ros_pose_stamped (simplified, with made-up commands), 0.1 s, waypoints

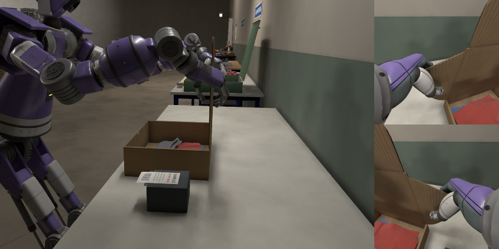R 666 -244 1089, 0 56 -83, 100 0 0, 28, tips 15 25 125, 21 69 125, 4 68 125, -13 67 122. L 669 232 1088, -1 -56 -83, -100 1 0, 31, tips 15 -24 124, 21 -70 125, 4 -70 125, -12 -69 122. Base. Camera 685 -1186 1251, -9 96 -25, 100 9 1
right_pose: {position: {x: 0.6657, y: -0.2437, z: 1.0894}, orientation: {x: -0.677, y: -0.677, z: -0.207, w: 0.204}}
right_gripper: {position: 0.0284}
right_thumb: {thumb_x: 0.0153, thumb_y: 0.0252, thumb_z: 0.1246}
right_index: {index_x: 0.0209, index_y: 0.0692, index_z: 0.1251}
right_middle: {middle_x: 0.0040, middle_y: 0.0679, middle_z: 0.1254}
right_ring: {ring_x: -0.0126, ring_y: 0.0674, ring_z: 0.1219}
left_pose: {position: {x: 0.6688, y: 0.2322, z: 1.0884}, orientation: {x: 0.674, y: -0.679, z: 0.204, w: 0.207}}
left_gripper: {position: 0.0306}
left_thumb: {thumb_x: 0.0155, thumb_y: -0.0244, thumb_z: 0.1241}
left_index: {index_x: 0.0211, index_y: -0.0697, index_z: 0.1251}
left_middle: {middle_x: 0.0039, middle_y: -0.0702, middle_z: 0.1248}
left_ring: {ring_x: -0.0124, ring_y: -0.0687, ring_z: 0.1216}
base: {forward: 0.0000, left: 0.0000, turn_left: 0.000}

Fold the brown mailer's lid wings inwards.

right_gripper: {position: 0.0147}
right_thumb: {thumb_x: 0.0154, thumb_y: 0.0330, thumb_z: 0.1246}
right_index: {index_x: 0.0209, index_y: 0.0627, index_z: 0.1251}
right_middle: {middle_x: 0.0040, middle_y: 0.0598, middle_z: 0.1255}
right_ring: {ring_x: -0.0126, ring_y: 0.0576, ring_z: 0.1220}
left_gripper: {position: 0.0203}
left_thumb: {thumb_x: 0.0150, thumb_y: -0.0294, thumb_z: 0.1242}
left_index: {index_x: 0.0211, index_y: -0.0632, index_z: 0.1251}
left_middle: {middle_x: 0.0039, middle_y: -0.0637, middle_z: 0.1248}
left_ring: {ring_x: -0.0124, ring_y: -0.0605, ring_z: 0.1216}
base: {forward: 0.0000, left: 0.0011, turn_left: 0.000}
